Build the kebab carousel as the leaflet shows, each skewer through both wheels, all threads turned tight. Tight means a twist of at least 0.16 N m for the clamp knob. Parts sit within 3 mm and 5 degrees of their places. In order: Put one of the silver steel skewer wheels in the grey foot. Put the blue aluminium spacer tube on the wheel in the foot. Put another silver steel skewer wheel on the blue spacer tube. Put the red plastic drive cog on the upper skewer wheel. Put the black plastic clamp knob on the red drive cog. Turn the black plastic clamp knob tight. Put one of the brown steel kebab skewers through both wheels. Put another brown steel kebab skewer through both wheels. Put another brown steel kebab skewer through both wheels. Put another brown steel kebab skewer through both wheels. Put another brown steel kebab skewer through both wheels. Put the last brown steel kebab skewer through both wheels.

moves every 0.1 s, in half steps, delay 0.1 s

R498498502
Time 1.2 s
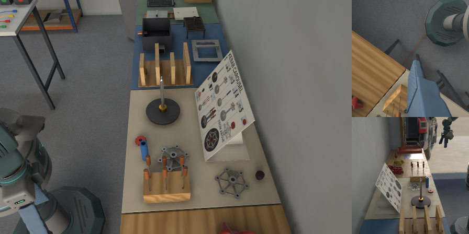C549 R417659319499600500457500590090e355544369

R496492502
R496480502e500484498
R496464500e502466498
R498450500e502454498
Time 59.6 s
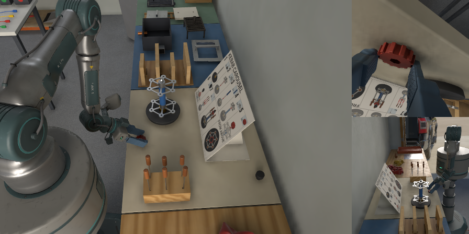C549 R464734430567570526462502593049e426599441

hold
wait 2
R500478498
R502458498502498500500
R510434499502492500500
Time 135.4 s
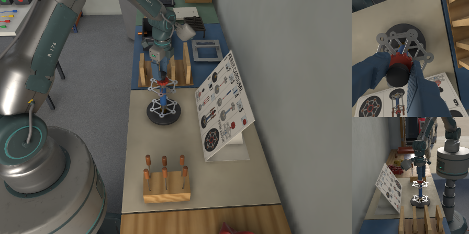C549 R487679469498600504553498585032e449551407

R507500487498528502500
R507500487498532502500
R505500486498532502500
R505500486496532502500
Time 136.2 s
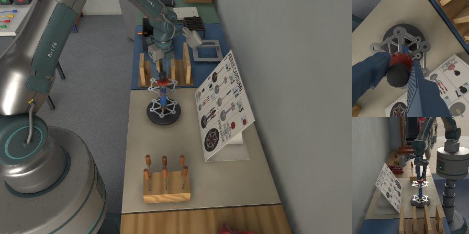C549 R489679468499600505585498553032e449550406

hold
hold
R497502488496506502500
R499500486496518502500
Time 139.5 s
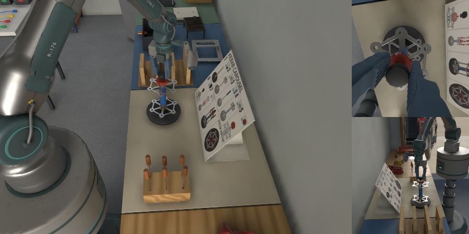C549 R491680466503600505593499464032e449549405

hold
R497502490500498502511
hold
R499502490
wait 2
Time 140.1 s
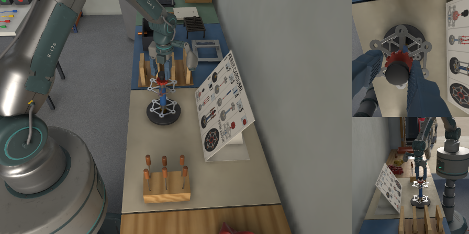C549 R491680464502600505593500464043e449549405

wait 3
R498496498
hold
hold
R501498492498500502500
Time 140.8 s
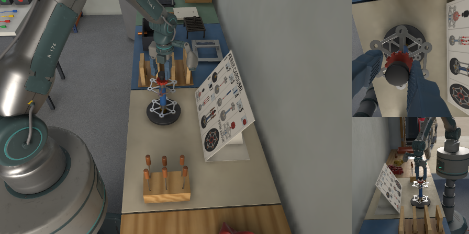C549 R491680465502600505594500465043e449550405

R501500488496498504500
R501502490494478503500
R500500496496454502500
R500498504498430500500
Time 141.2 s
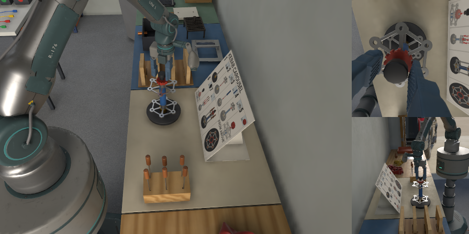C549 R491681464500600502597501475043e451551406

R499498510500412498500
R495498514500402498500
R493496513500402498500
R491496507500418498500
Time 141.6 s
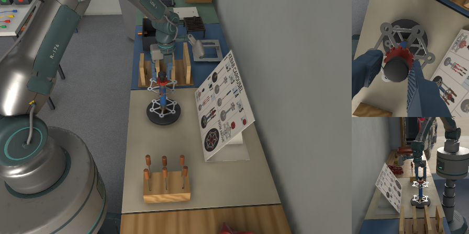C549 R491681466499600501593500537043e450552408

R490498501502440498500
R492498497502466500500
R496496498
hold
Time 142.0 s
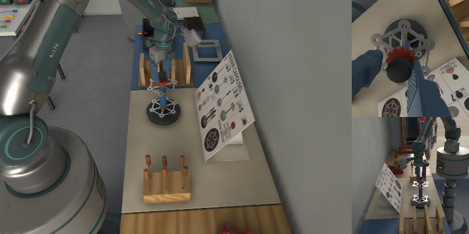C549 R490681467500600501572500569043e450552408

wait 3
R498496496
hold
hold
R496496496500500500460
R498496496500500500460
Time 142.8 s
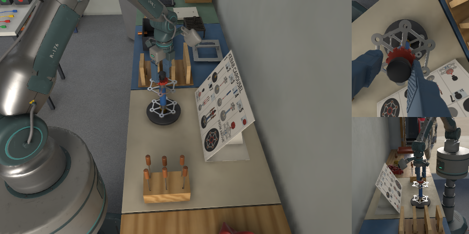C549 R490681467500600501573500569043e450552408

R498496496500500500460
R498498496500500500463
hold
hold
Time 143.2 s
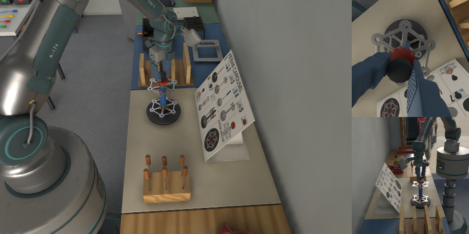C549 R489681467500600501573499569032e449552408

R498496496500500500500
hold
hold
hold
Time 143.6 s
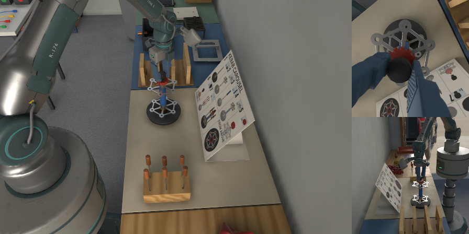C549 R490681467501600502573498569032e449552408

R498496496500506500500
R501496494500518500500
R501496494500526500500
R501496494500528502500
R501496494500522502500
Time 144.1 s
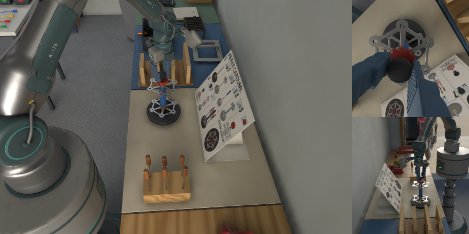C549 R490681467502600503581497558032e449551407

R500496496500512502500
hold
hold
R498496498500502502500
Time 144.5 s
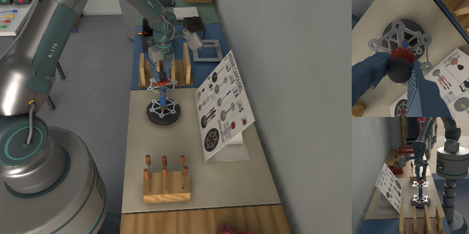C549 R490681467502600503585497552032e449551407

R500496496500516502500
R501496494500530502500
R501496492500538502500
R501496492500538504500
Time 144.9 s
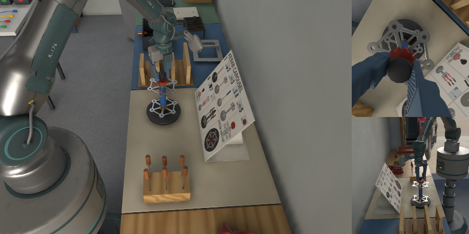C549 R490681466502600502593497536032e449551407

R501496494500538504500
R501496494500538504500
R501496494500538504500
R501496494502540504500
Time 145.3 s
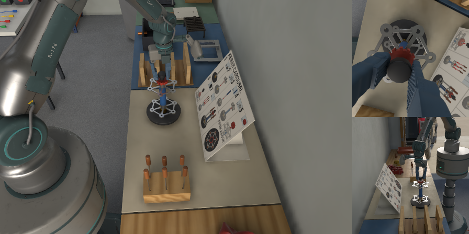C549 R490681465502600502600498509032e449551407

R501496494502540502500
R501496494502540502500
R501496494500538504500
R501496494500536504500
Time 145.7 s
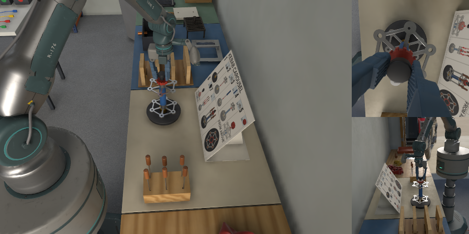C549 R490681464502600502598498481032e449550406

R500496496502524502500
hold
hold
R502494498499500506511
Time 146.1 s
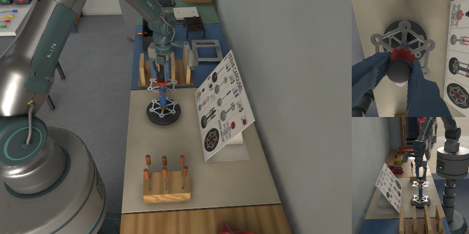C549 R490681463502600501596498471032e449550406

R504494498499496508500
R508494501501474506500
R506496503502446502500
R501496510502414500500
